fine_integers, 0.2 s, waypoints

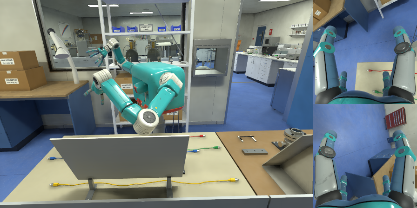R 365 -423 442, 84 -3 -54, 11 -96 24, 126, tips 0 -73 123, 72 0 123, 0 72 123, -72 0 123. L 417 87 308, 4 -85 -53, -99 -9 7, 126, tips 0 73 123, 73 0 123, 0 -73 123, -73 0 123. Base. Camera 520 1071 582, -40 -84 -36, -90 44 -2
36546,-42252,44248,26014,3272,14203,12610,0,-7255,12322,7238,0,12328,0,7240,12327,-7241,0,12327,41663,8657,30763,17002,-14965,8715,12610,0,7273,12312,7281,0,12308,0,-7281,12308,-7280,0,12308,0,0,0

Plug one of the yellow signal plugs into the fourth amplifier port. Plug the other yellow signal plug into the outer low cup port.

36261,-42255,44327,25985,3268,14248,12610,0,-7253,12323,7235,0,12329,0,7235,12329,-7235,0,12329,41407,8648,30860,16993,-14985,8749,12610,0,7274,12311,7282,0,12307,0,-7282,12307,-7282,0,12307,2757,1,-4
